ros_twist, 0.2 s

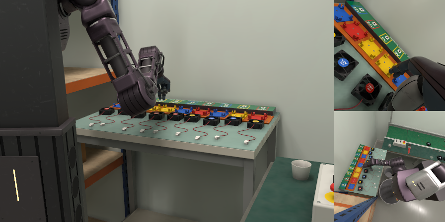R 354 -314 78, 0 0 -100, 97 -25 0, 81, tips 13 -11 103, 20 89 104, 5 90 105, -9 34 56, -18 33 50. Base. Camera -962 -442 379, 97 7 -25, 6 -100 -3

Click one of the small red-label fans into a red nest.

twist: {linear: {x: 0.003, y: 0.002, z: -0.012}, angular: {x: 0.00, y: 0.00, z: 0.00}}
gripper: {position: 0.081}
thumb: {thumb_x: 0.000, thumb_y: 0.007, thumb_z: 0.002}
index: {index_x: 0.002, index_y: -0.010, index_z: 0.003}
middle: {middle_x: 0.000, middle_y: -0.010, middle_z: 0.000}
ring: {ring_x: 0.000, ring_y: 0.000, ring_z: 0.000}
little: {little_x: 0.000, little_y: 0.000, little_z: 0.000}
cmd_vel: {linear: {x: 0.000, y: 0.000}, angular: {z: 0.00}}
